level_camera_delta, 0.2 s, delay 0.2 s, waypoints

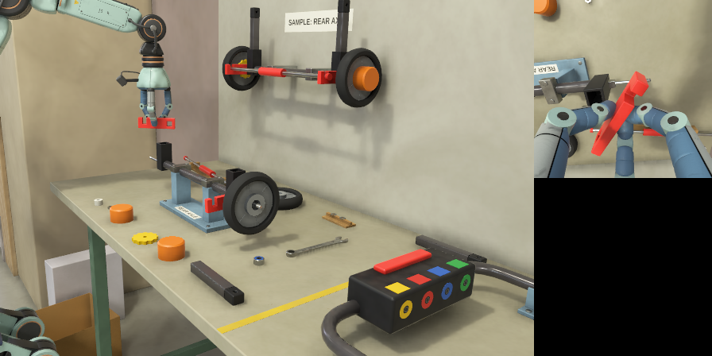R -312 205 1395, 1 100 0, -1 0 100, 5, tips 0 -16 146, 6 6 143, -5 6 144. Base. Camera 422, 1 25 97, 100 -2 0

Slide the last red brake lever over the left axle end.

R440550530499451500514t500524486i476484479m525482477 B500500500
